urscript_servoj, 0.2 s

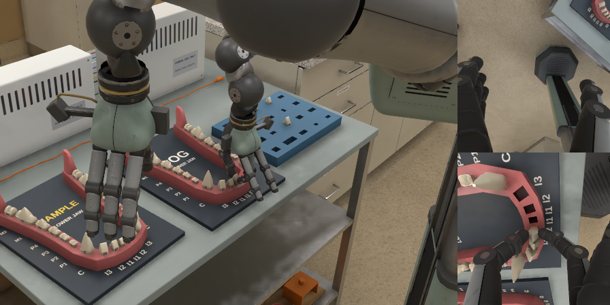R joints 56 48 -99 111 -66 -37 2, 356 -235 70, 4 -6 -100, -82 56 -7, 11, tips 0 -16 145, 23 99 133, 0 13 147, -23 95 136. L joints 133 60 -129 126 -78 17 -119, 425 317 403, 0 0 -100, 0 -100 0, 126, tips 0 76 145, 23 -74 147, 0 -74 147, -23 -74 147. Torso joints 902. Base. Camera 203 929 882, 13 -83 -54, -98 -18 5
servoj([0.9754, 0.8444, -1.7275, 1.9379, -1.1446, -0.6427, 0.0391]) # right
rq_move(232) # right
set_thumb([0.000, -0.016, 0.145]) # right
set_index([0.023, 0.099, 0.133]) # right
set_middle([0.000, 0.013, 0.147]) # right
set_ring([-0.023, 0.095, 0.136]) # right
servoj([2.3238, 1.0407, -2.2433, 2.1945, -1.3644, 0.2883, -2.0815]) # left
rq_move(0) # left
set_thumb([0.000, 0.076, 0.145]) # left
set_index([0.023, -0.074, 0.147]) # left
set_middle([0.000, -0.074, 0.147]) # left
set_ring([-0.023, -0.074, 0.147]) # left
set_torso([0.902])
set_base([0.000, 0.000, 0.0000])

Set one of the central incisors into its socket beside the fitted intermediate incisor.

servoj([0.9657, 0.8411, -1.7300, 1.9225, -1.1272, -0.6461, 0.0209]) # right
rq_move(255) # right
set_thumb([0.000, -0.014, 0.144]) # right
set_middle([0.000, 0.009, 0.146]) # right
set_ring([-0.023, 0.098, 0.133]) # right
set_base([0.000, 0.000, 0.0003])
